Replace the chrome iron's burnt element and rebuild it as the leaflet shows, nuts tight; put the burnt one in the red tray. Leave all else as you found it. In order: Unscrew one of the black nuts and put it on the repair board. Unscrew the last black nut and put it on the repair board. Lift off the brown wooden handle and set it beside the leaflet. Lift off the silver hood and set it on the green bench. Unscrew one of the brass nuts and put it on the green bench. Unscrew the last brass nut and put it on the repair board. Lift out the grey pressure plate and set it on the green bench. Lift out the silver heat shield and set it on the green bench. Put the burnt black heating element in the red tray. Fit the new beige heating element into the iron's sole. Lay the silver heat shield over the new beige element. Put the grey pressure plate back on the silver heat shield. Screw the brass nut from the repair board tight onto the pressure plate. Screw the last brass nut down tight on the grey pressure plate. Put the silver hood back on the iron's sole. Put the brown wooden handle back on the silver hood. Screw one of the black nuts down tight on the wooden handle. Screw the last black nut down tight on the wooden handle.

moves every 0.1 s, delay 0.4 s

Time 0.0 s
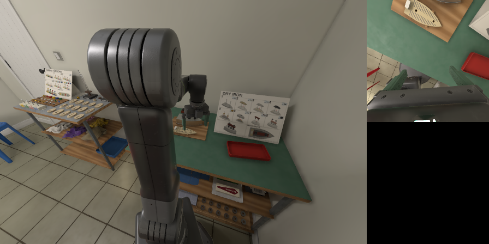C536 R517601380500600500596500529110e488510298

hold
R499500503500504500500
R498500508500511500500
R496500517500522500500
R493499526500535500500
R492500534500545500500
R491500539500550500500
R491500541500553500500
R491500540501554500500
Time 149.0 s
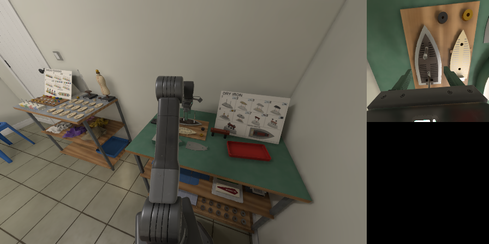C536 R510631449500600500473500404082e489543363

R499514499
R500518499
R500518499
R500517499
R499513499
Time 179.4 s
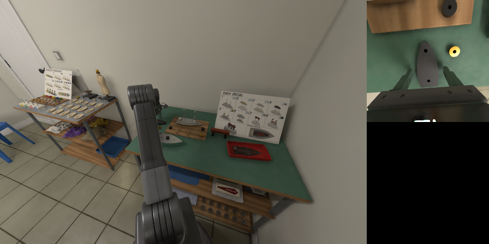C536 R447650456500600500472500404079e457557370

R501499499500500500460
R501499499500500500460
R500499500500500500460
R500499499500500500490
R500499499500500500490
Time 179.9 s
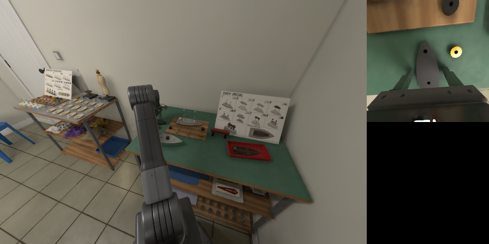C536 R447652456500600500471500404075e457557371

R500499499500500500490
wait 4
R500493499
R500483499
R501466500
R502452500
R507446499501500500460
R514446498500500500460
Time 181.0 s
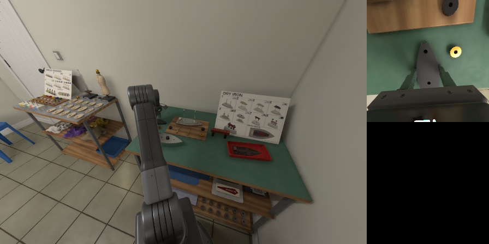C536 R447650456500600500471500404057e457557370

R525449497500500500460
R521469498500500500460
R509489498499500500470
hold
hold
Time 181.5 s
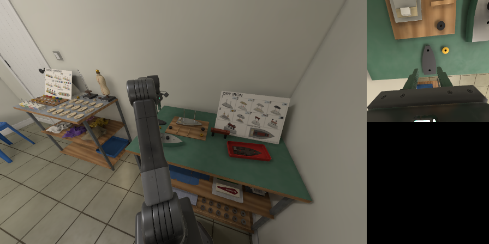C536 R452624456500600500471500404041e460549365

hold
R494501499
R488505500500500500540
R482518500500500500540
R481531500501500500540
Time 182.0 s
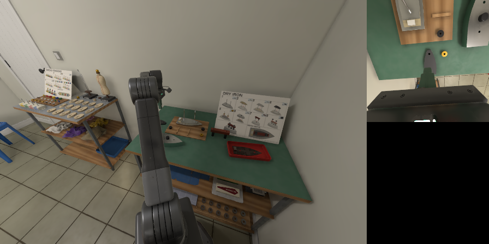C536 R456619455500600500471500404000e463547364

R486540500501500500540
R493540499500501500540
R497530499500500500530
R499519499
R500508499
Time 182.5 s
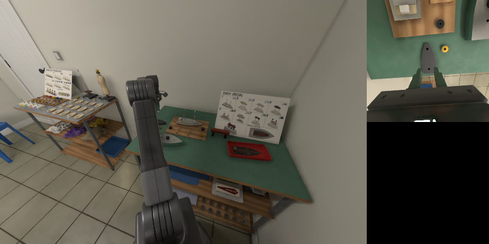C536 R448629456500600500472500404041e459550365

hold
hold
R500505500
R500512500500501501500
R501517499
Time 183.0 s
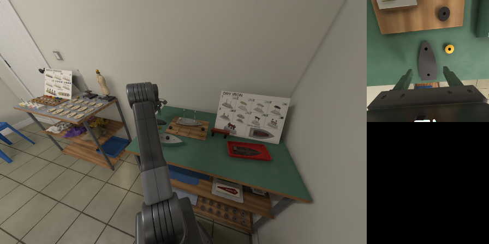C536 R447641456500600500471500404079e457554368

R501517499
R501515499
R500512499
R500507499
hold
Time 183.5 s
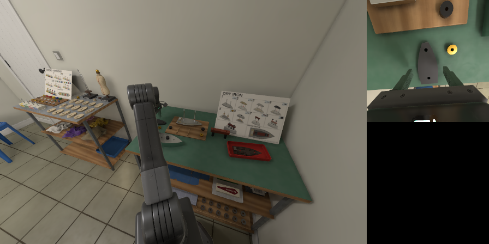C536 R447647456499600500471500404079e457555369

hold
R500499499501500500460
R500499500501500500460
R500499500500500500460
R501499499500500500460
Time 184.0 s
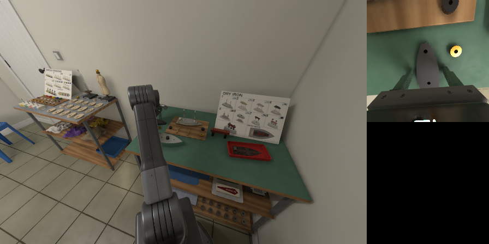C536 R447652456499600500471500404079e457557371

R501499499500500500490
R501499499500500500490
R500499499500500500490
hold
hold
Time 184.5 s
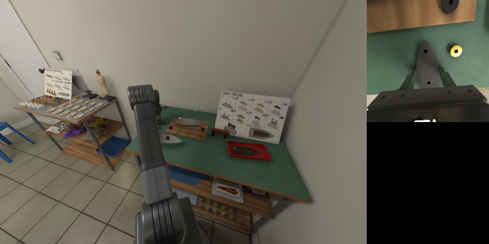C536 R447652456499600500471500404057e457557370

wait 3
R500492499
R500483499
R501467500
R503452499
R507443499
R514441498
R526446498
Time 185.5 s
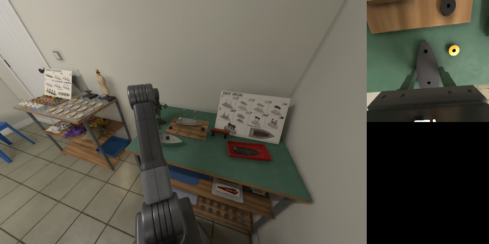C536 R447648455500600500471500404057e457556369

R536453497
R546465496
R554476495
R559487495
R559494495
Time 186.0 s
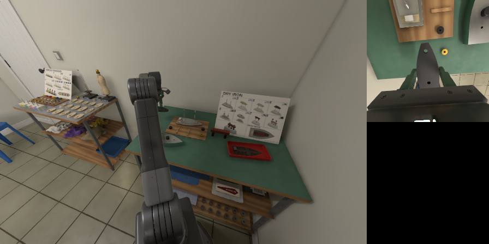C536 R455619455499600500471500404057e462547364

R559496495
R558498494
R552503494
R541509496500499499500
R524512497
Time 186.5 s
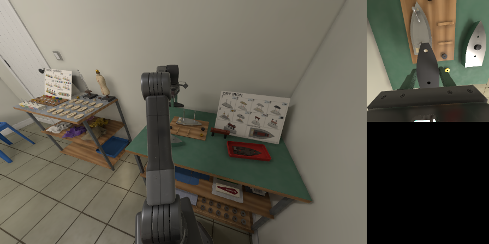C536 R488606450499600500471500404057e478538358

R509512498
R502506498
hold
R499497499
hold
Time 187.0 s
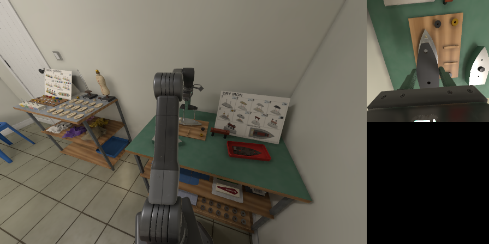C536 R509611449500600500472500404057e489539359

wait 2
R499501499
R499505499
R499507498
R499506498
R499503499
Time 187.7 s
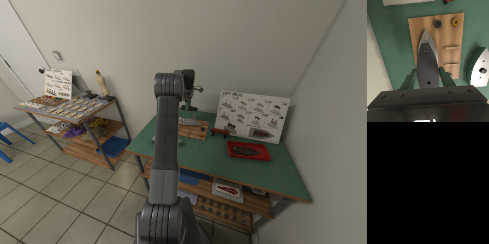C536 R510613449500600500472500404057e489539359

hold
hold
hold
R500503498
R500510498
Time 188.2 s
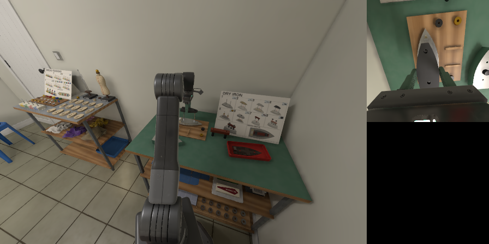C536 R510617449500600500472500404057e489540360

R500519499
R499525499
R499527499
R499525498
R500519498
R500514499
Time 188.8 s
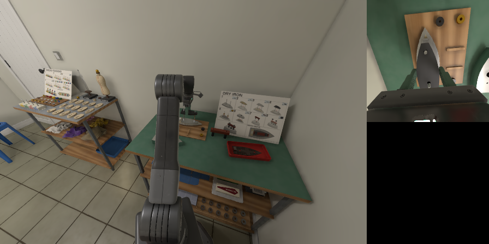C536 R510624449500600500472500404057e489541361

R499511499
R499510498
R499509499
R500507499
R500504499
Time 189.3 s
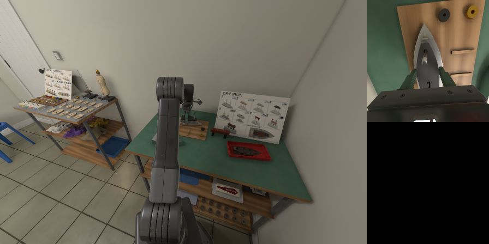C536 R510636449500600500472500404057e490544364

hold
hold
R499500499500500500518
hold
hold
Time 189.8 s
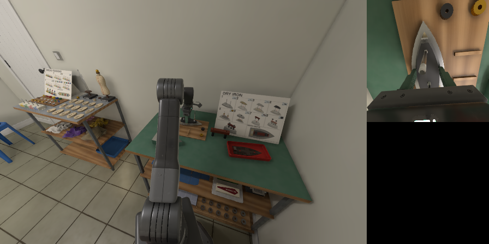C536 R510641449500600500472500404057e490545366

hold
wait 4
R500492499
R500484498500499500500
R501474496500495500500
R503468492500488500500
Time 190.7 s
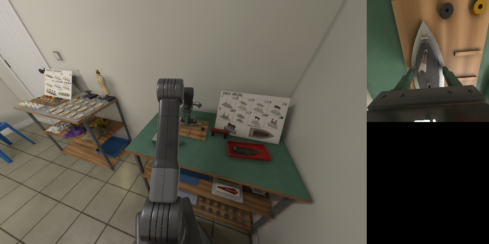C536 R510641449500600500472500404075e490546366

R509473484500473500500
R514483476500458500500
R516492472500451500500
R517497471500449500465
R517499470500447500500
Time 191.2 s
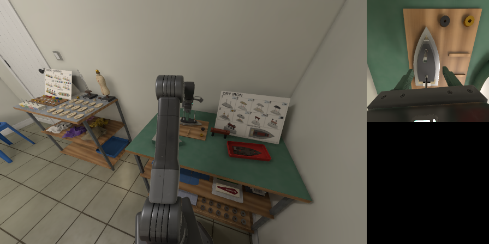C536 R511630447500600500486500401075e490542362

R517499471500447500500
R517499471500448500500
R517500470500448499500
R517502470500447499500
R516506471499448500500
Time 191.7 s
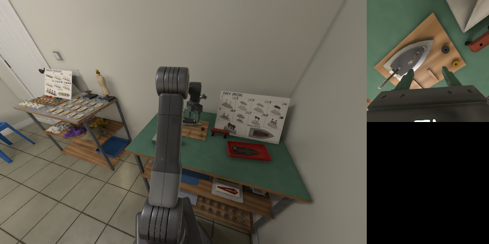C536 R520627432499600500573501431062e494532351

R515513474499453500500
R513518477500460500500
R507518485500474500500
R503514493500489499500
R500508497500497499500
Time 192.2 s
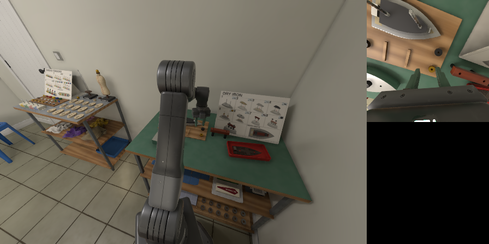C536 R530629416499600500597501522040e497526343

hold
hold
hold
R500504499
R500509499
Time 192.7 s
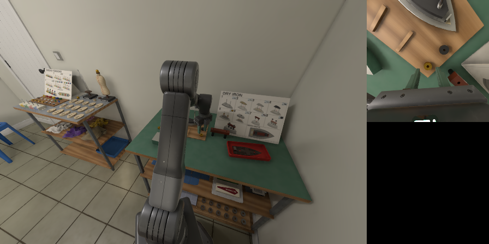C536 R533637411500600500585500553040e500526342

R499512499500499500500
R499513499
R499512499
R500509499
R500504499
R499501499
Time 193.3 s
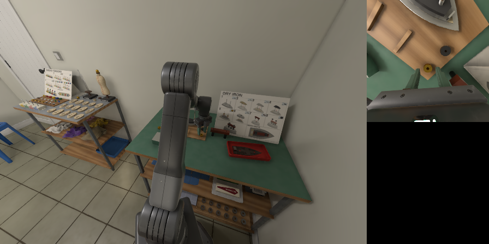C536 R533641411500600499585500553040e500528344

hold
R499499499500500500460
hold
hold
hold
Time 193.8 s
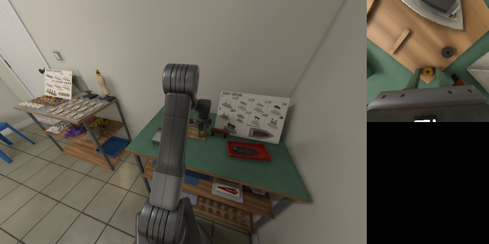C536 R533645411500600500585500553040e500529346

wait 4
R500491499
R500482499
R499467499501499500500
R499454500500497500500
R497444505500489500500
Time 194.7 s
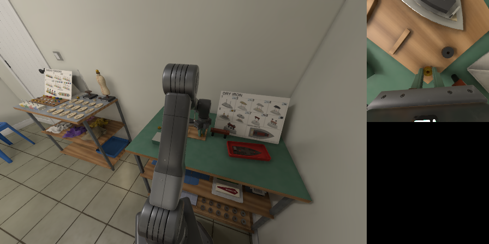C536 R533645411500600499585500553022e500529346

R496442511500479500500
R494448517500465500500
R492459523500453500500
R491473527500447500500
R491485528500446500500
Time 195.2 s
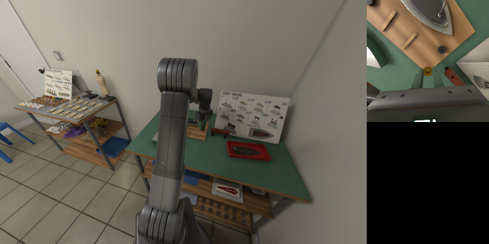C536 R533625413500600500580500560022e498524338

R491494528500446500500
R491498527501446500500
R491499527501446500500
R491500526500446500500
R491505526500448500500
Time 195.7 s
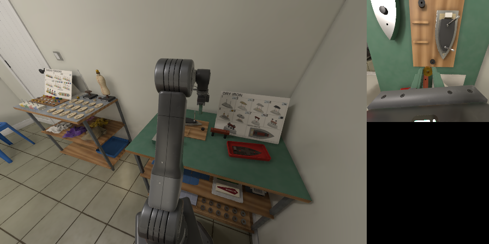C536 R529606426500600500507500600022e496525342

R492510523501453500500
R495513515501469501500
R497512506500485500500
R499507501500495500500
R499502499
